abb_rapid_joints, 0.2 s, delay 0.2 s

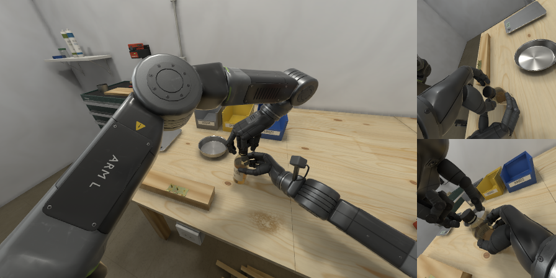R joints 68 33 -69 110 -151 32 -65, 534 73 91, 1 94 -33, 100 -1 1, 45, tips 15 17 124, 21 77 125, 5 78 126, -13 75 122, -28 83 110. L joints 130 -4 -125 57 124 -115 160, 535 78 162, 0 0 -100, 42 -91 0, 47, tips 16 -16 125, 24 -77 126, 6 -79 125, -10 -40 62, -22 -40 55. Torso joints 179. Camera 165 34 466, 74 34 -58, 37 -92 -7
T_ROB_R: MoveAbsJ [67.9,33.2,-69.1,110.0,-151.0,31.8,-65.0], vmax, fine, tool0;
T_ROB_R: g_MoveTo 45.3;
T_ROB_R: Set_thumb [15.0,17.1,124.2];
T_ROB_R: Set_index [20.9,77.2,125.2];
T_ROB_R: Set_middle [5.3,77.6,125.7];
T_ROB_R: Set_ring [-12.6,74.5,121.8];
T_ROB_R: Set_little [-27.6,83.0,109.9];
T_ROB_L: MoveAbsJ [129.9,-3.6,-125.3,56.6,123.6,-115.5,159.8], vmax, fine, tool0;
T_ROB_L: g_MoveTo 47.3;
T_ROB_L: Set_thumb [15.9,-16.1,124.8];
T_ROB_L: Set_index [23.8,-77.5,125.8];
T_ROB_L: Set_middle [6.4,-79.4,125.4];
T_ROB_L: Set_ring [-9.6,-40.2,62.3];
T_ROB_L: Set_little [-22.1,-40.2,55.1];
Set_torso [178.9];

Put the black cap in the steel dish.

T_ROB_R: MoveAbsJ [67.6,33.2,-69.3,109.8,-150.9,32.1,-64.9], vmax, fine, tool0;
T_ROB_R: g_MoveTo 30.6;
T_ROB_R: Set_thumb [17.2,67.1,102.2];
T_ROB_R: Set_index [20.6,50.1,118.0];
T_ROB_R: Set_middle [5.2,55.1,118.0];
T_ROB_R: Set_ring [-12.2,66.0,120.4];
T_ROB_R: Set_little [-27.7,83.6,109.8];
T_ROB_L: MoveAbsJ [132.7,0.8,-120.9,70.0,112.0,-108.8,146.1], vmax, fine, tool0;
T_ROB_L: g_MoveTo 46.0;
T_ROB_L: Set_thumb [15.3,-16.6,124.8];
T_ROB_L: Set_index [23.8,-77.7,125.8];
T_ROB_L: Set_middle [6.2,-78.2,125.5];
T_ROB_L: Set_ring [-9.6,-40.2,64.9];
T_ROB_L: Set_little [-20.9,-38.7,59.7];
